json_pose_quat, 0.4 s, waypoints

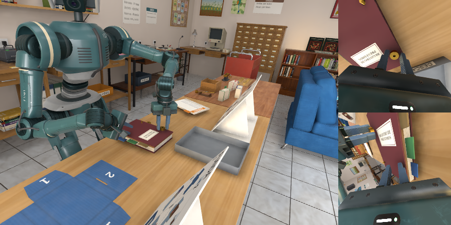R 372 -63 58, 0 83 -56, -1 -56 -83, 19. L 473 61 53, 0 0 -100, 66 75 0, 31. Base. Camera 893 -672 493, -43 81 -40, 86 50 8
{"right": {"position": [0.372, -0.063, 0.058], "rotation": [0.468, -0.884, 0.005, 0.001], "gripper": 0.019}, "left": {"position": [0.473, 0.061, 0.053], "rotation": [0.001, -0.353, -0.936, 0.000], "gripper": 0.031}, "base": [0.000, 0.000, 0.000]}

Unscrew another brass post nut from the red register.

{"right": {"position": [0.372, -0.063, 0.054], "rotation": [0.464, -0.886, 0.007, 0.004], "gripper": 0.020}, "left": {"position": [0.473, 0.060, 0.053], "gripper": 0.020}}
